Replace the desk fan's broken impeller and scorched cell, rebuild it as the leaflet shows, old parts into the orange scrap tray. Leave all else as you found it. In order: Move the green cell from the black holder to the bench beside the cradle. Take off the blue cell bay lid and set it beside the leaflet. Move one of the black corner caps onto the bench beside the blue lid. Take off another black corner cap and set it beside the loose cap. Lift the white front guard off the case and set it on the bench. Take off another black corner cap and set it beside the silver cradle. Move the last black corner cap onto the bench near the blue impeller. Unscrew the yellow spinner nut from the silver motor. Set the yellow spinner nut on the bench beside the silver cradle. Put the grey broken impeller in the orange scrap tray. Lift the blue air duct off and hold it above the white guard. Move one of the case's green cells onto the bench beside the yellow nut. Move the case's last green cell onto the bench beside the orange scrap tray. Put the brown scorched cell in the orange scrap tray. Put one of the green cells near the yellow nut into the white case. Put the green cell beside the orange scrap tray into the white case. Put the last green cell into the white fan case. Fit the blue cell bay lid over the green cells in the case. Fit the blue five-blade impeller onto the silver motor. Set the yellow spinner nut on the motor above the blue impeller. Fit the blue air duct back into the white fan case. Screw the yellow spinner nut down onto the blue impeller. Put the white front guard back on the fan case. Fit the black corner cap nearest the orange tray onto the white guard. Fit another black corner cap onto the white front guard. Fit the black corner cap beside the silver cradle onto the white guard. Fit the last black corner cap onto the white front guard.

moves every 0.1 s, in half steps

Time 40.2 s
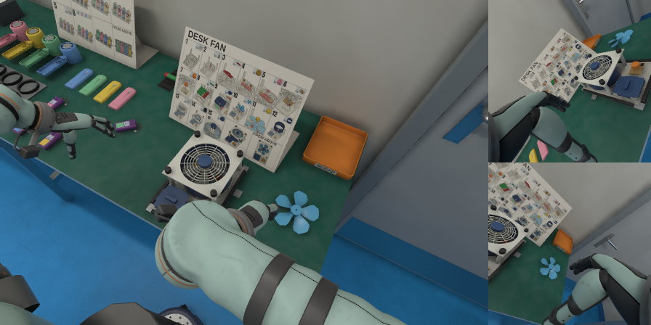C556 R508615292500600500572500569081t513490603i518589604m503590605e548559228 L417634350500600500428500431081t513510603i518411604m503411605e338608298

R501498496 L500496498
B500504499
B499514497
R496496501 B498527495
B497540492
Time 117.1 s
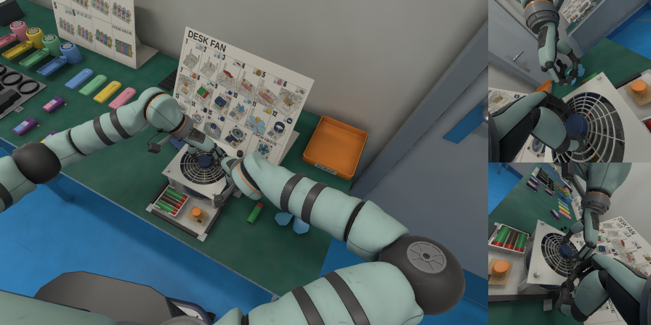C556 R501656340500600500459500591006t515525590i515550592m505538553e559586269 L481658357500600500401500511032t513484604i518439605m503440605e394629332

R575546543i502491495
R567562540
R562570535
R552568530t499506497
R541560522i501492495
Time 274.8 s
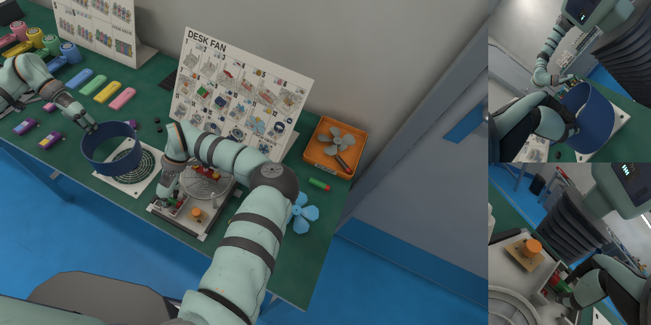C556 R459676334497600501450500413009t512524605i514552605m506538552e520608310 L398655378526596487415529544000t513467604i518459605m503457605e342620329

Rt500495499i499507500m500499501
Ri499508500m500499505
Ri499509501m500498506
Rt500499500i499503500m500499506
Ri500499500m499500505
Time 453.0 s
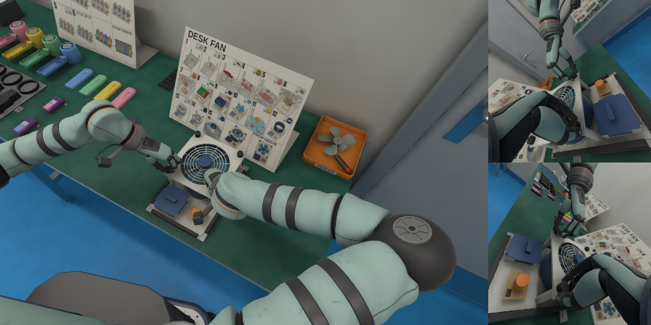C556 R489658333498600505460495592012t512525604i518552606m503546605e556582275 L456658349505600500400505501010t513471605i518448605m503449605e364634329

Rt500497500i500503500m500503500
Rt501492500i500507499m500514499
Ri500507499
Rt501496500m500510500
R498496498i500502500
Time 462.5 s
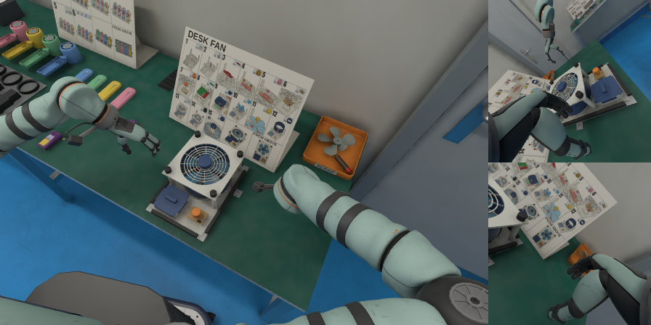C556 R538655336500600500538500593060t512503605i518576605m503576605e561577255 L439652359501600500400501502056t513495605i518426606m503428606e351627329

L413510542
L426510534
L446506525
L470502512
hold
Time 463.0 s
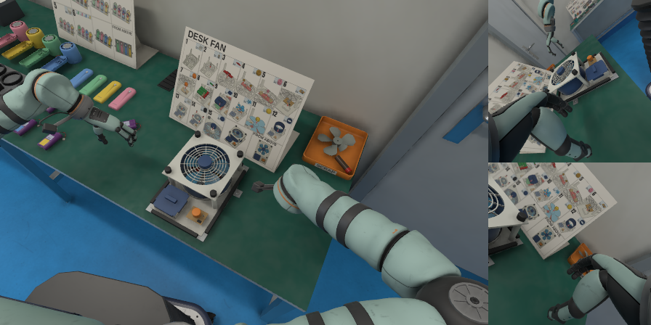C556 R538655336500600500538500593060t512503605i518576605m503576605e561577255 L420655369501600500400501502060t513497605i517425606m503425605e342625326

L500498500
hold
hold
hold
hold
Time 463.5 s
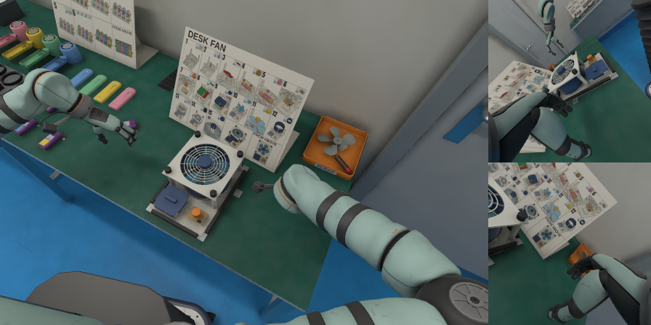C556 R538655336500600500538500593060t512503605i518576605m503576605e561577255 L420655369500600500400500502060t513497605i517425605m503425605e342625326

hold
hold
hold
hold
hold
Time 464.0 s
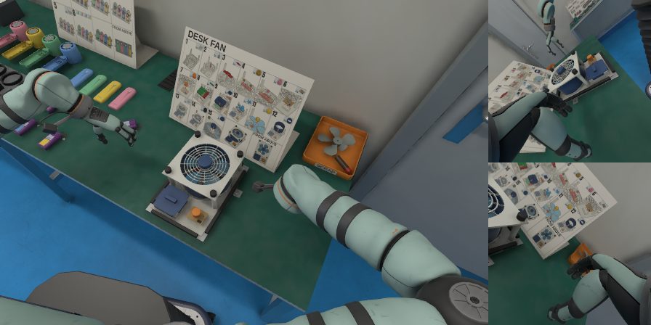C556 R538655336500600500538500593060t512503605i518576605m503576605e561577255 L420655369500600500400500502060t513497605i517425605m503425605e342625326

done
